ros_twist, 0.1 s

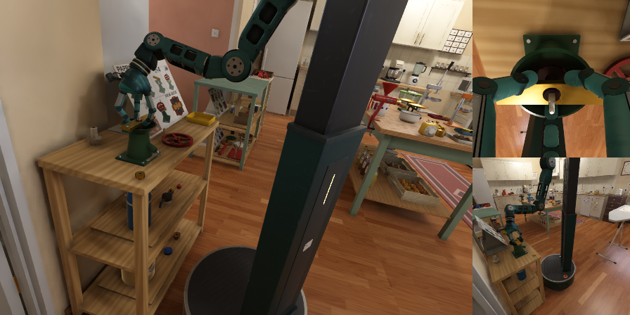R 391 302 135, 0 0 -100, 7 -100 0, 42, tips 0 -28 151, 24 14 151, -27 16 152. Base. Camera -400 632 438, 62 -66 -43, -67 -73 15

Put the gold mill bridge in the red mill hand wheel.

twist: {linear: {x: 0.000, y: 0.000, z: 0.000}, angular: {x: 0.00, y: 0.00, z: 0.00}}
gripper: {position: 0.023}
thumb: {thumb_x: 0.000, thumb_y: 0.013, thumb_z: 0.001}
index: {index_x: -0.013, index_y: -0.016, index_z: -0.006}
middle: {middle_x: 0.000, middle_y: 0.000, middle_z: 0.000}
cmd_vel: {linear: {x: 0.000, y: 0.000}, angular: {z: 0.00}}
